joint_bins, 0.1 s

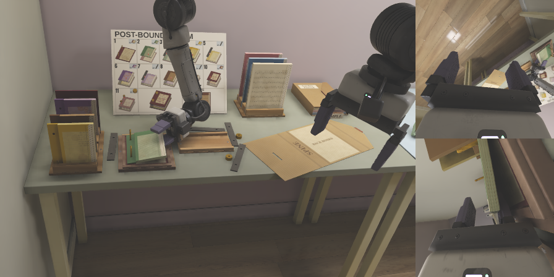R joints -1 31 -90 53 -74 -86 77, 196 -342 55, 96 -23 -18, -14 18 -97, 42. L joints 39 39 -52 110 55 -92 -139, 473 183 389, 9 -14 -99, -24 -96 12, 94. Torso joints 759. Base. Camera 1021 177 693, -77 -33 -54, -45 89 9

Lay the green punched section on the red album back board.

128 128 128 128 128 128 128 122 128 128 128 128 128 128 128 255 128 128 128 128
